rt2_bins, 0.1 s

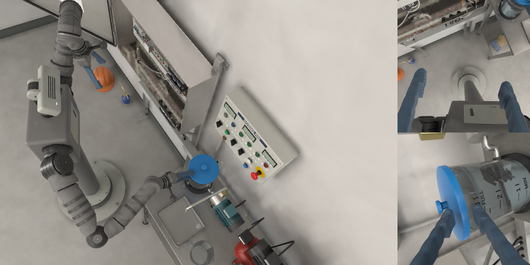R 668 -294 1004, 87 25 -41, -40 -11 -91, 32. L 270 94 1436, 31 0 -95, -14 -99 -4, 124. Camera 393 -787 2525, 22 43 -88, 97 -19 15

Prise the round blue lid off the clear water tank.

0 128 128 128 128 128 128 255 128 128 128 128 128 128 0
